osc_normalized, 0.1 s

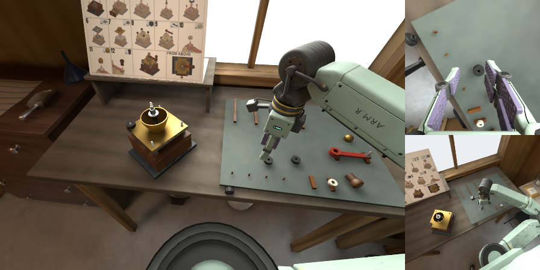R 561 -132 86, -1 1 -100, 93 -36 -1, 42. Base. Camera 234 10 486, 66 9 -75, 13 -99 0

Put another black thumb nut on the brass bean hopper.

[0.005, -0.026, -0.067, 0.000, -0.003, 0.038, 0.30, 0.000, 0.000, 0.000]
